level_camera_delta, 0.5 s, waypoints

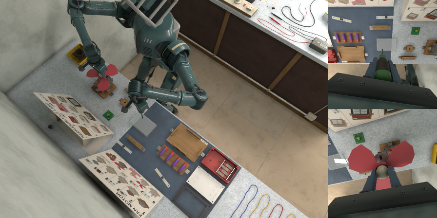R -371 1184 739, 1 100 -1, -76 1 65, 31. L -124 1102 480, 1 100 0, -60 1 80, 29. Base. Camera 1422, 0 92 40, 100 0 0

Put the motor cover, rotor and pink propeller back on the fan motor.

R458499532501499501469 L501500500500500500472 B500500500
